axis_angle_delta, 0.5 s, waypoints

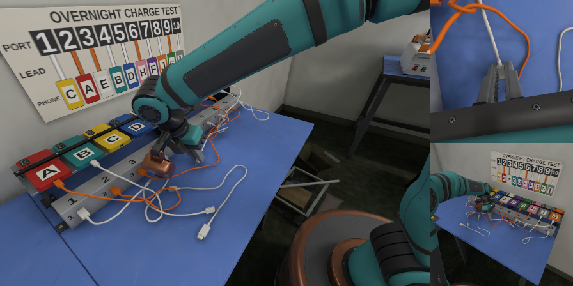R 604 -212 25, -32 -23 -92, -90 38 22, 11. Camera 526 227 403, 4 -80 -59, -100 -4 -2

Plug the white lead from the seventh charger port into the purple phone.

position: 0.8 1.1 4.0; rotation: 0.41 -0.83 -0.37 22.9; gripper: 0.0
